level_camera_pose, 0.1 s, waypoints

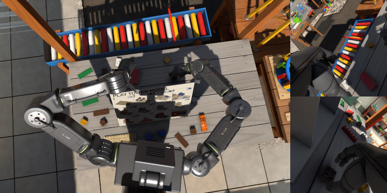R 206 1121 322, 0 100 0, -100 0 0, 42, tips 13 12 105, 20 67 105, 5 67 105, -8 34 55, -18 32 50. L -56 844 256, 0 100 0, -31 -1 -95, 81, tips 13 10 103, 18 -89 104, 3 -90 105, -11 -90 102, -24 -88 86. Base. Camera 1933, 1 98 17, 100 -1 0
R552780330500600500400500500042t500500500i500500500m500500500r500500500l500500500 L486711314500600500469499405081t500500500i500500500m500500500r500500500l500500500 B500500500

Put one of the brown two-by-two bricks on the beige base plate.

R551781331500600500400500501042t500499500i500499500r501500500l500500499 L486711314500600500470499405081
